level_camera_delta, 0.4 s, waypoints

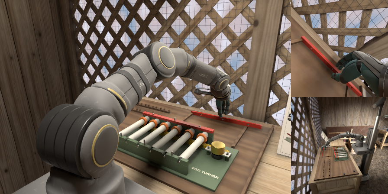R 302 382 835, 6 100 8, 61 -10 79, 21, tips 12 23 104, 18 56 105, 4 56 105. Base. Camera 1300, -1 34 94, 100 4 0

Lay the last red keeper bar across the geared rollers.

R514498516498501502503t500498500i500501500m500501500 B500500500
